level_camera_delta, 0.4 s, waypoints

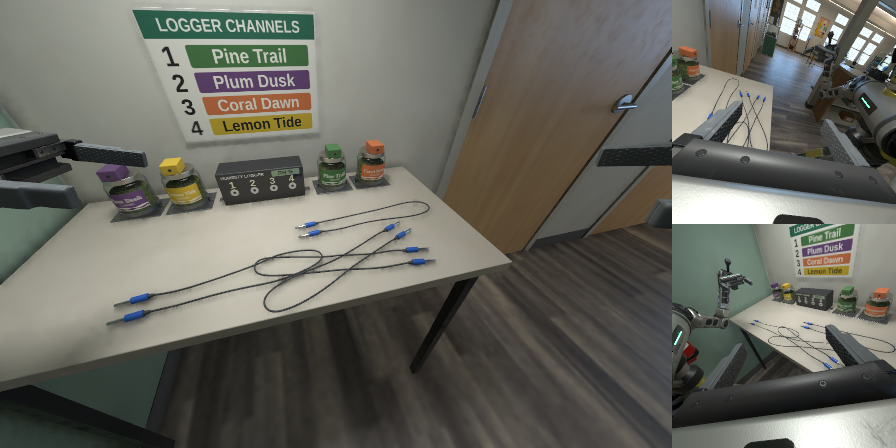R 276 95 183, -86 23 45, 47 0 88, 110. L -265 116 235, 97 19 14, 16 -11 -98, 110. Base. Camera 1230, 0 63 78, 100 0 0

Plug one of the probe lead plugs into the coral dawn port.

R500500501500500500500 L500500500 B606491398
